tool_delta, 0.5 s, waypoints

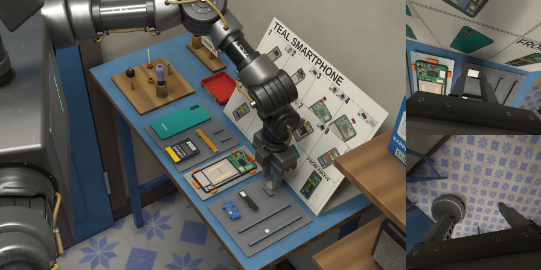R 59 881 295, 0 100 0, 19 0 -98, 110. L 157 1084 906, 0 100 0, 54 0 -84, 31. Base. Camera 1939, -1 72 70, 100 1 0

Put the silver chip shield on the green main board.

R500500500 L501500518500500500500 B500500500
